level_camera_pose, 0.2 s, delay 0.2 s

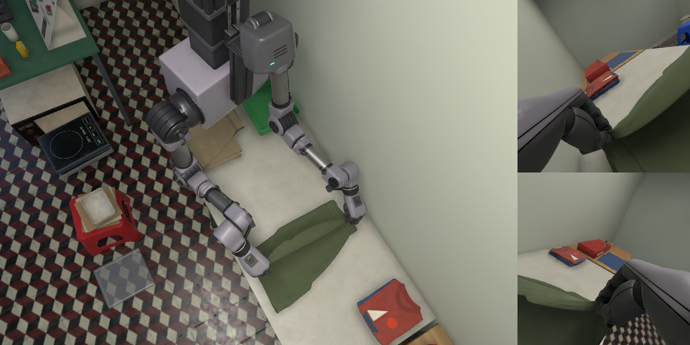R 109 1419 226, 33 95 1, 61 -20 -77, 0, tips 13 37 124, 21 50 125, 5 50 125, -11 47 122, -28 48 109. L 453 1548 427, 1 97 -23, -44 21 88, 0, tips 11 -37 124, 20 -48 125, 5 -52 127, -11 -47 122, -28 -49 110. Base. Camera 1641, 5 93 37, 100 -6 0
R527855306533595501561480423000t500500500i500500500m500500500r500500500l500500500 L613887357501597477456521588000t500500500i500500500m500500500r500500500l500500500 B500500500

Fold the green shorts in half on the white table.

R527855307t509546471i498473485m500486492 Lt511454471i498527485m500517491 B501500500
